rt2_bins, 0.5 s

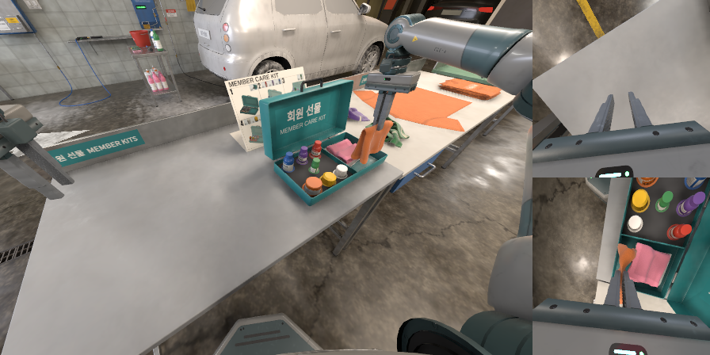R 659 -471 1034, -14 -9 -99, 86 49 -17, 6. L 468 434 1042, 0 0 -100, 99 10 0, 34. Base. Head -7 45. Camera 136 -10 1349, 70 -9 -71, -12 -99 0

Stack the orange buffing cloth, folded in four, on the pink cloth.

0 138 133 128 117 148 138 244 128 128 128 128 128 128 187 128 128 128 128 128
